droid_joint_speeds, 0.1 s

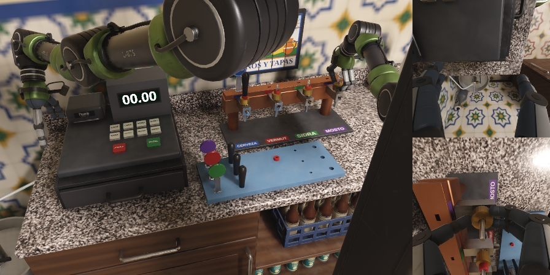R joints 15 28 77 13 -68 161, 682 -360 1077, -2 1 -100, -100 -6 2, 25, tips 0 -21 128, 12 20 130, -12 22 130. L joints 35 63 24 -29 -116 -48, 581 627 1150, 0 0 -100, -99 12 0, 126, tips 0 75 145, 12 -74 147, -12 -74 147. Torso joints 825. Base. Camera -289 327 1687, 79 -15 -60, -21 -98 -4

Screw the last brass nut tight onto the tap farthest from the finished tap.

[0.18, 0.14, -0.21, 1.11, -0.37, -1.76, 0.78, 0.000, -0.018, 0.003, 0.000, 0.012, 0.001, 0.000, 0.012, 0.001, -0.01, 0.01, -0.02, 0.00, 0.00, 0.01, 0.00, 0.000, 0.000, 0.000, 0.000, 0.000, 0.000, 0.000, 0.000, 0.000, 0.000, 0.000, 0.000, 0.00]
